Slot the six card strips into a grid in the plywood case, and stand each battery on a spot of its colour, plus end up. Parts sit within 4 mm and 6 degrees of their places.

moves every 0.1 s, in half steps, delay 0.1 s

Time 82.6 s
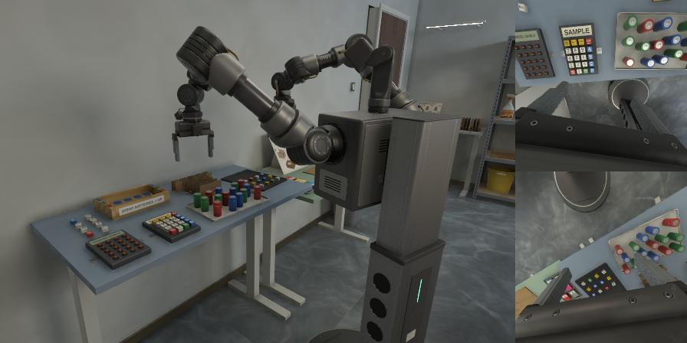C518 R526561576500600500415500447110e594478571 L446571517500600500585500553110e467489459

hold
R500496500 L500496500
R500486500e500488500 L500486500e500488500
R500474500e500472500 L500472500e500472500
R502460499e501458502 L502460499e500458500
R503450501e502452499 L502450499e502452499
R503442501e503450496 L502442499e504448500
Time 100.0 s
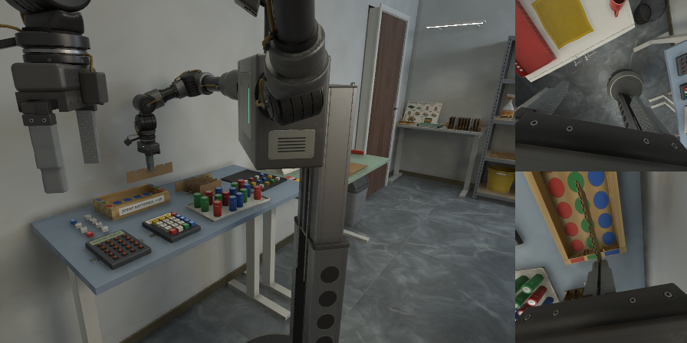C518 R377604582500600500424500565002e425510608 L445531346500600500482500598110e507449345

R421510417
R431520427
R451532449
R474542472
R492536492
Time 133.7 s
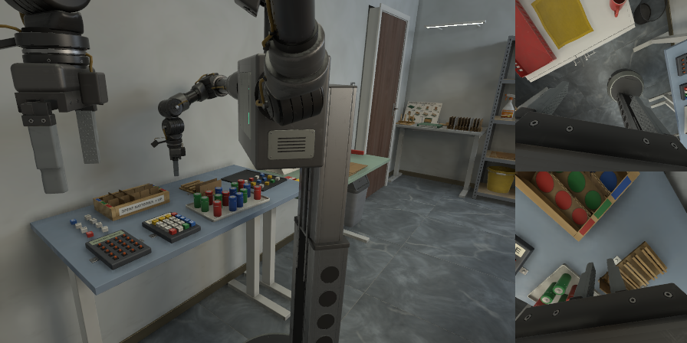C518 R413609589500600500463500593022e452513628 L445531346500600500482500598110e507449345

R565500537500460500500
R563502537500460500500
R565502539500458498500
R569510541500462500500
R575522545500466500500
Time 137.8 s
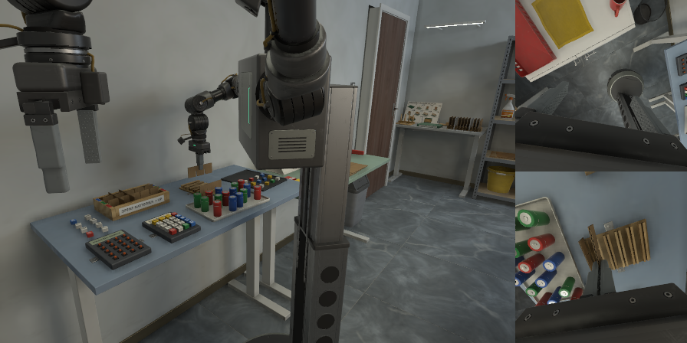C518 R431605600500600500435500576002e472513636 L445531346500600500482500598110e507449345

R446496471500540500500
R448498471500540500500
R446498471500538500500
R446500471500540502500e438496477
R446502471500540502500
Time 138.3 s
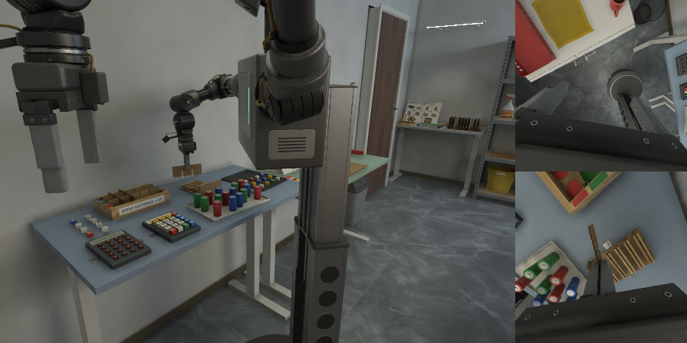C518 R418604593500600500463501593002e457513631 L445531346500600500482500598110e507449345

R446500471500540502500
R448500471500540500500
R448498471500540498500
R446498471500540500500
R444500471500538500500
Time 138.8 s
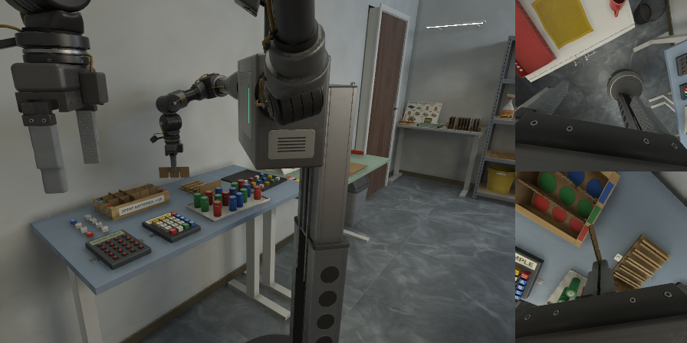C518 R405604586500600500497500600002e444513624 L445531346500600500482500598110e507449345

R444500471500540500500
R446500471500540500500
R448500471500540502500
R448500471500538502500
R446500473500540500500
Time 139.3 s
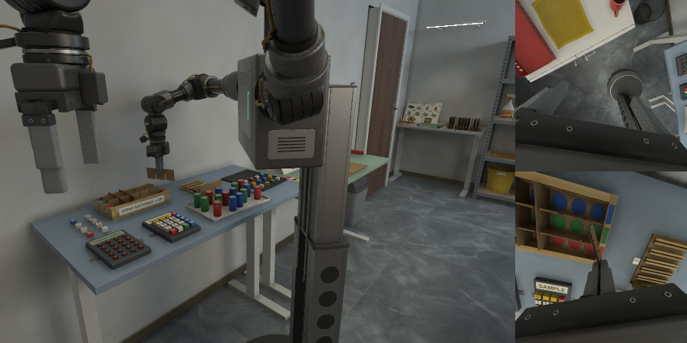C518 R392605579500600500531500595002e433514615 L445531346500600500482500598110e507449345

R446500473500540500500e455498459
R444502471502540500500
R439506467502536500500
R435516463500532500500e447504439
R444526471500520500500e459500445
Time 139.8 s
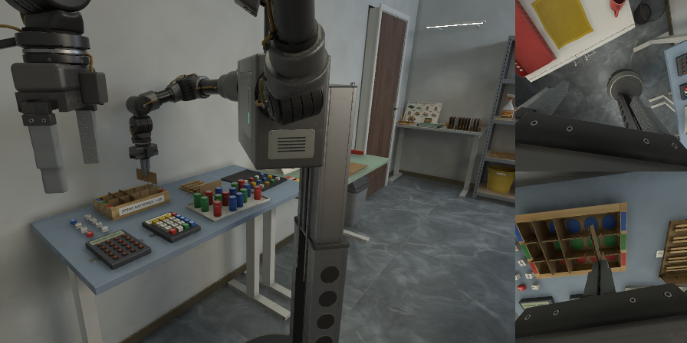C518 R378606571501600500560500580002e421515603 L445531346500600500482500598110e507449345

R462530481500510502500
R484522492
R496510498
hold
hold
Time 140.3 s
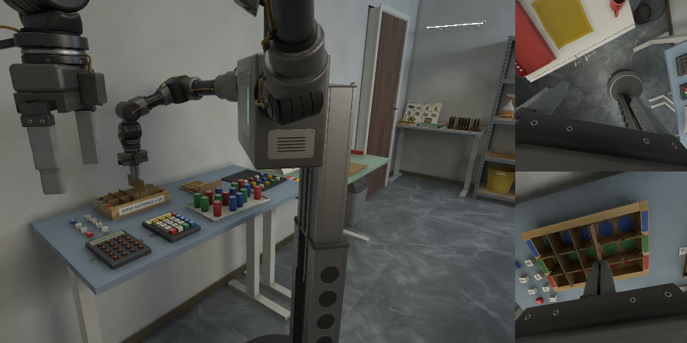C518 R371610567500600500565500576002e417516597 L445531346500600500482500598110e507449345

hold
R500510500
R500522500
R500534500
R500540500
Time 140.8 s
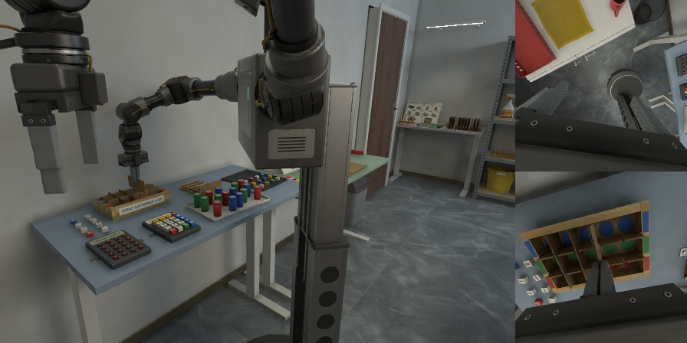C518 R371613567500600500565500576002e417518597 L445531346500600500482500598110e507449345

R500544500
R500544500
R500540500
R502536500
R500522500
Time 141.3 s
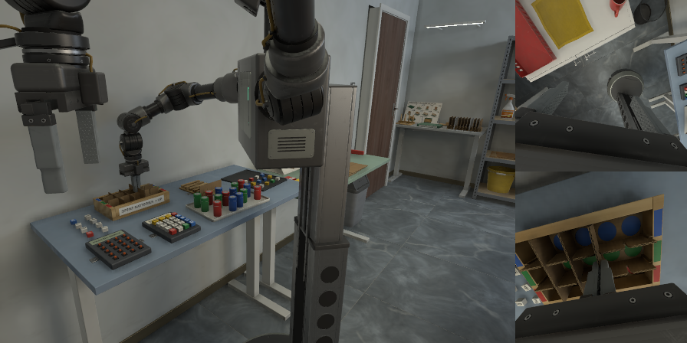C518 R371623567500600500565500576002e416524594 L445531346500600500482500598110e507449345

R500510500
hold
hold
hold
R500502500500500500520
hold
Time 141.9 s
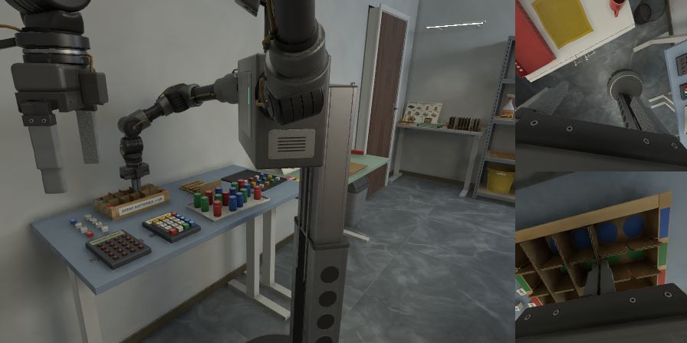C518 R371625567500600500565500576002e416525594 L445531346500600500482500598110e507449345

hold
hold
hold
hold
R500486500
R500462500
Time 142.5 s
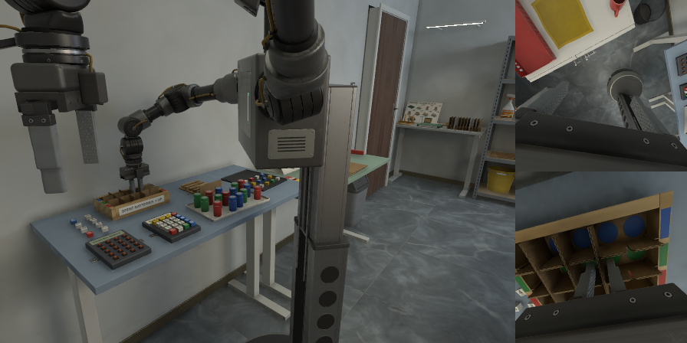C518 R371626567500600500565500576022e416524594 L445531346500600500482500598110e507449345

R508440502500496500500
R524428510500488500500
R540434519500478500500
R554452523500468500500
R562474525500462498500e541472549
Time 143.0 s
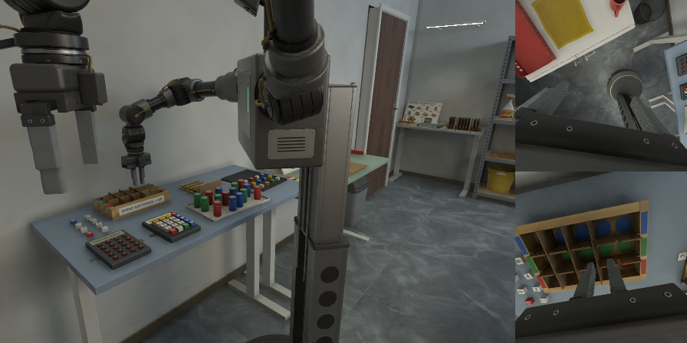C518 R376611570499600500557500582022e422516603 L445531346500600500482500598110e507449345

R564488527500460498500
R562494527500458498500
R564498527500458500500
R564500527500458500500
R564500527500460500500
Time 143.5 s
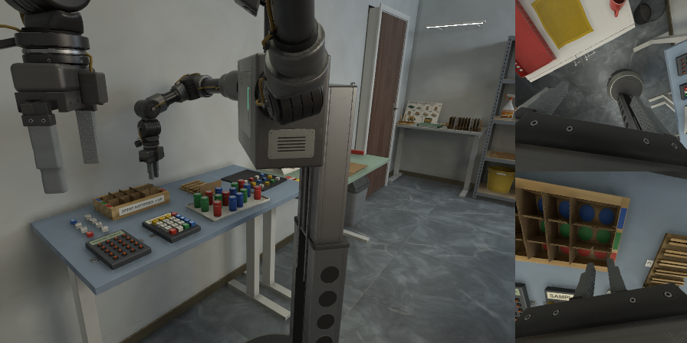C518 R391609576500600500526500597022e432513615 L445531346500600500482500598110e507449345

R564500527500460498500
R564500527500460498500
R564502527500458500500
R564500527500458500500
R564500527500460500500
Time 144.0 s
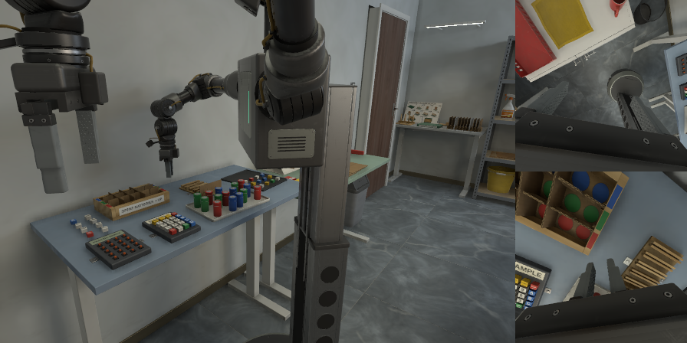C518 R407609583500600500491500600022e445513624 L445531346500600500482500598110e507449345

R564500527500460500500
R564500525500460500500
R562500525500458498500
R562500527500458498500
R562500527500460500500
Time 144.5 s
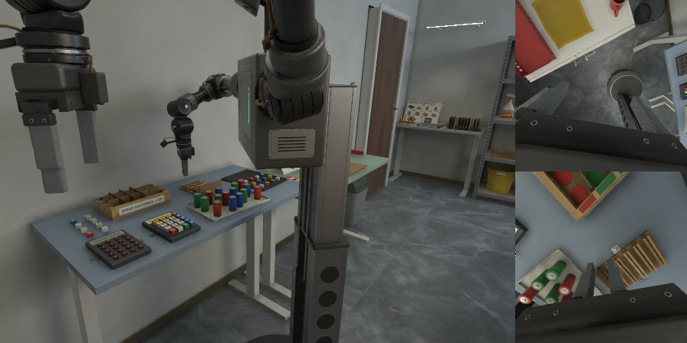C518 R422609590500600500457500590022e459513632 L445531346500600500482500598110e507449345

R562500527500460500500
R564502527500460500500
R568510529500462500500
R576522531500466500500
R566534527500476500500e564504509
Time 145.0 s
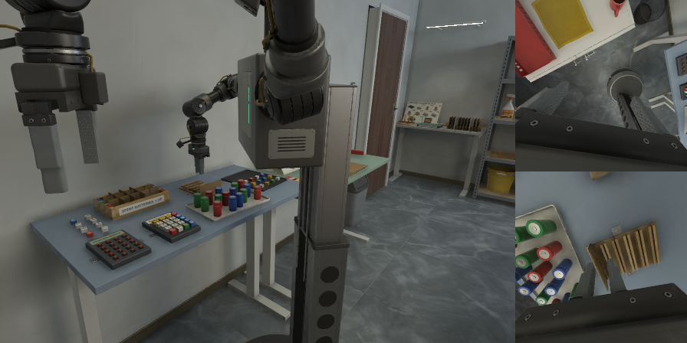C518 R438610597500600500429500571022e477513637 L445531346500600500482500598110e507449345

R544542519e534506505
R520538510e510508500
hold
R500506500
hold
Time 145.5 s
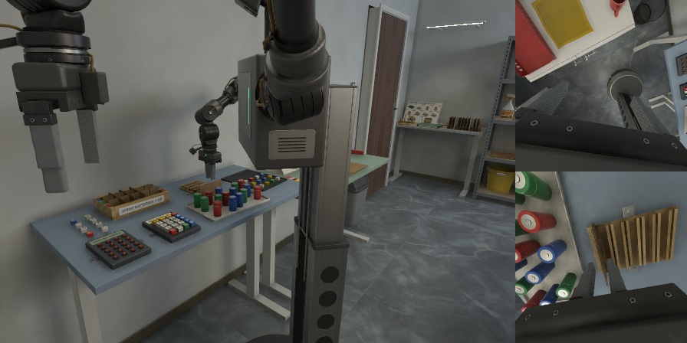C518 R446618601500600500424500565022e481515638 L445531346500600500482500598110e507449345

hold
hold
hold
R500520500
R500542500
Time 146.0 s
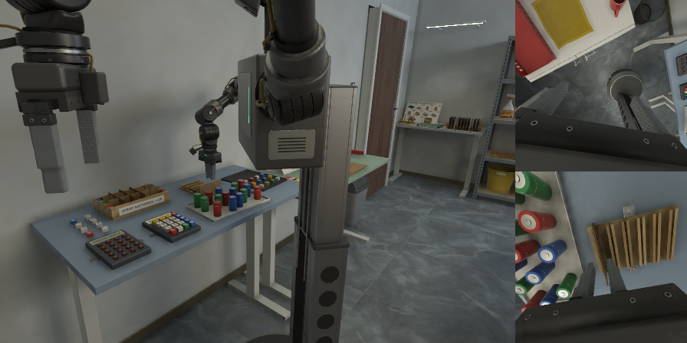C518 R446618601500600500424500565022e481515638 L445531346500600500482500598110e507449345

R500552500
R500546500
R500528500
hold
hold
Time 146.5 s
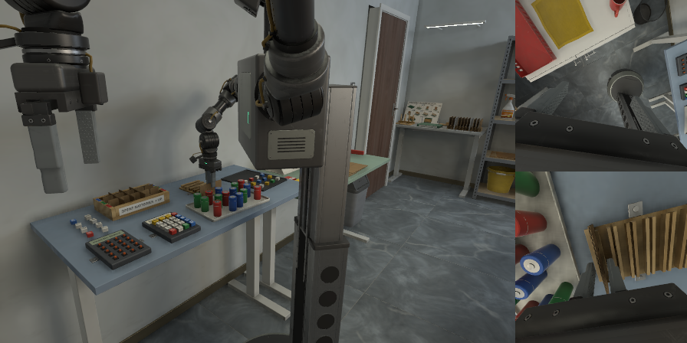C518 R446628601500600500424500565022e474516636 L445531346500600500482500598110e507449345

hold
hold
R500500500500500500492
hold
hold
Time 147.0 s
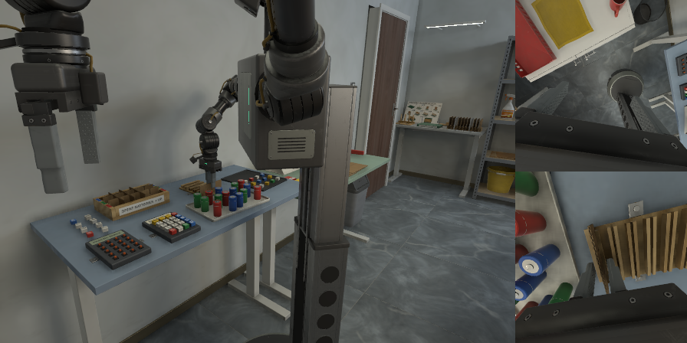C518 R446627601500600500424500565015e475516636 L445531346500600500482500598110e507449345

R500500500500500500494
hold
R500500500500500500497
hold
R500500500500500500497
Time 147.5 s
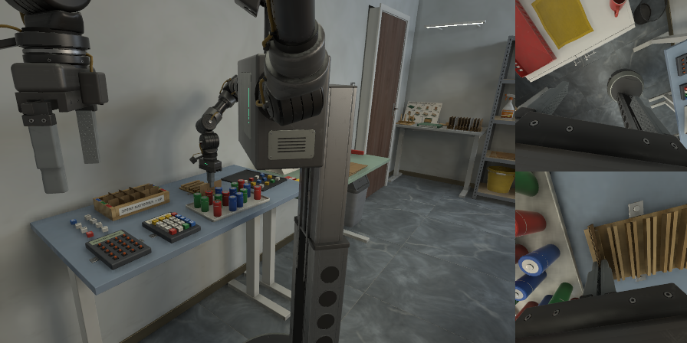C518 R446627601500600500424500565003e474516636 L445531346500600500482500598110e507449345

R500496500
R500478500
R500452500
R498426498
R490410496
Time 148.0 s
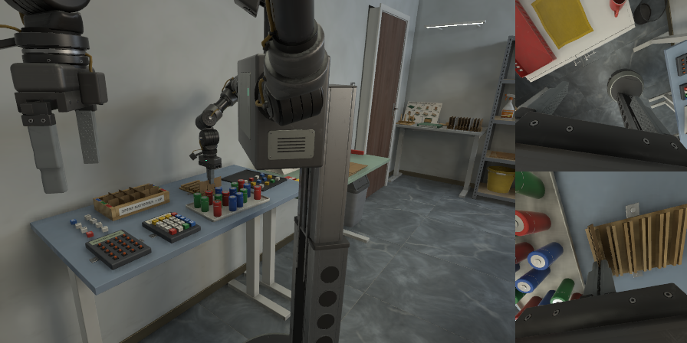C518 R446619600499600500424500565002e480515638 L445531346500600500482500598110e507449345

R472416490500510498500
R454434485500522498500
R442460481500532498500
R442478481500536500500
R446490481500538500500
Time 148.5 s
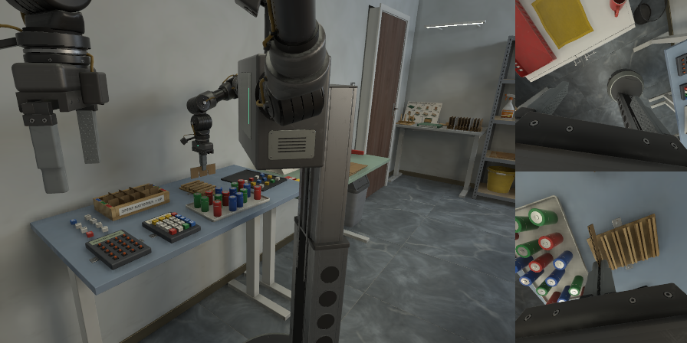C518 R435605597500600500438500578002e475513637 L445531346500600500482500598110e507449345

R450494481500540500500
R448498481500540500500
R448500481500540500500
R448500481500538500500
R446500481500538500500
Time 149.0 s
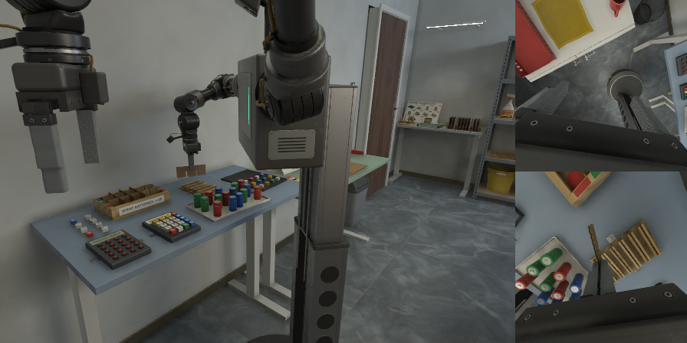C518 R423605592500600500467500594002e461513633 L445531346500600500482500598110e507449345

R446500481500540500500
R448500483500540500500
R450500483502540502500
R448500483502540502500
R448498481500540500500
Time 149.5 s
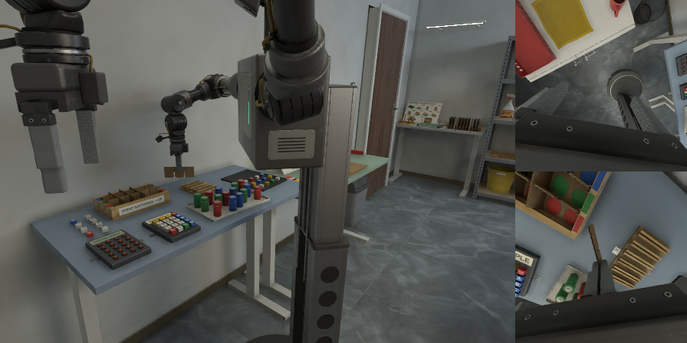C518 R410605588500600500500500600002e450514627 L445531346500600500482500598110e507449345

R446498481500540500500
R448500481500538500500
R448500483500538500500e454498471
R448500483500540500500e458494471
R448498481500540502500
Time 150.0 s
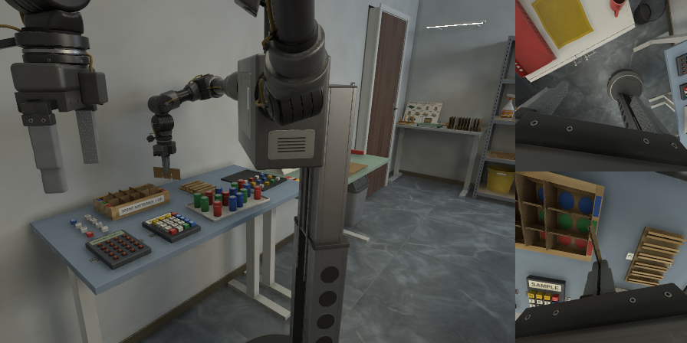C518 R397605583500600500533500594002e439514620 L445531346500600500482500598110e507449345

R448502481500540502500
R446502481500538500500
R440508479500536500500
R436514477500532500500
R446526481500522500500
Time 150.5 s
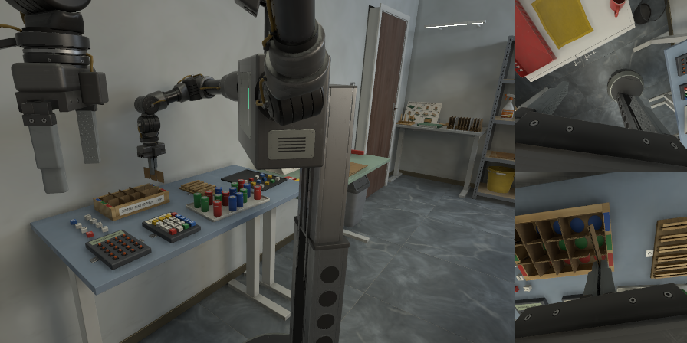C518 R384606578500600500561500579002e429515611 L445531346500600500482500598110e507449345

R464530487
R484524496
R494508500500500502500
hold
hold
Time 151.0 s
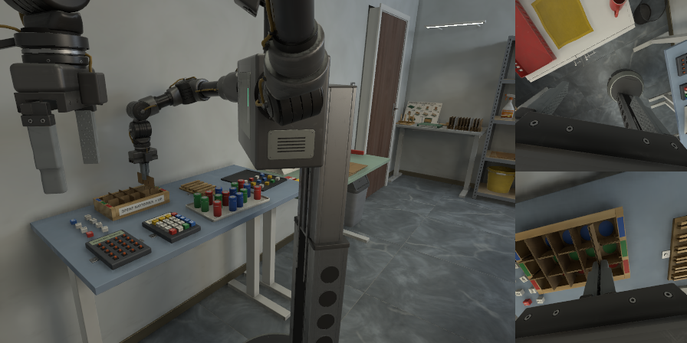C518 R379610576500600500565500576002e425518607 L445531346500600500482500598110e507449345

hold
R500512498
R500524498
R502534500
R500538500
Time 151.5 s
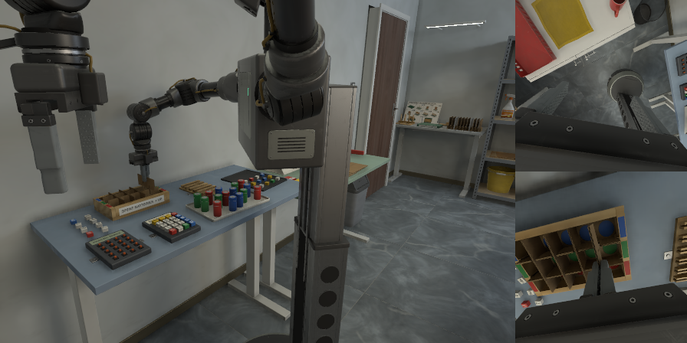C518 R379614576500600500565500576002e425520606 L445531346500600500482500598110e507449345

R500544500
R500544500
R500542500
R500536500
R500522500
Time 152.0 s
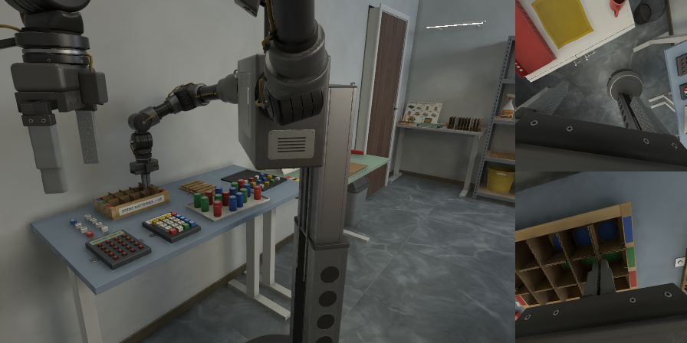C518 R379624576500600500565500576002e424525604 L445531346500600500482500598110e507449345

R500508500
hold
hold
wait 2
R500502500500500500540
hold
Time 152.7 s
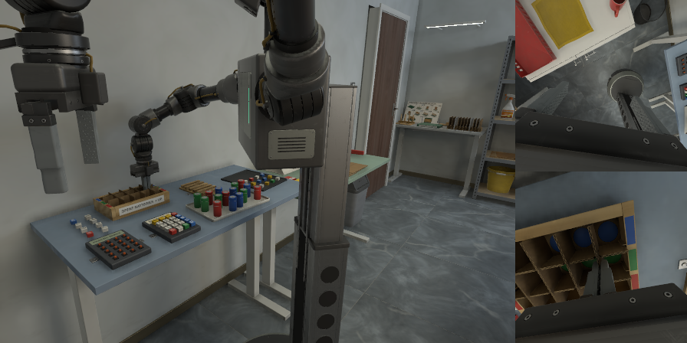C518 R379625576500600500565500576002e424526604 L445531346500600500482500598110e507449345

hold
hold
hold
hold
R502496500
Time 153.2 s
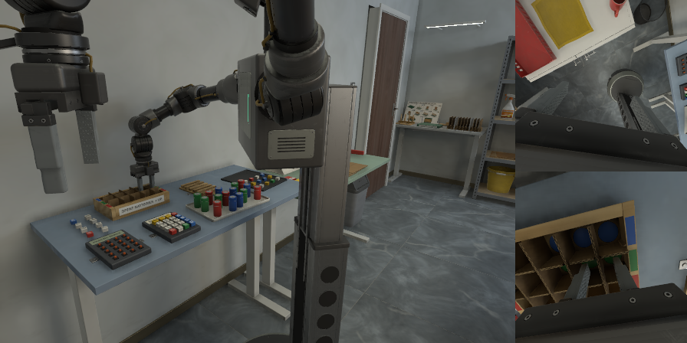C518 R379626576500600500565500576042e424526604 L445531346500600500482500598110e507449345

R500478500
R500454500
R500424500e504454514
R504404500
R508390496e508436518
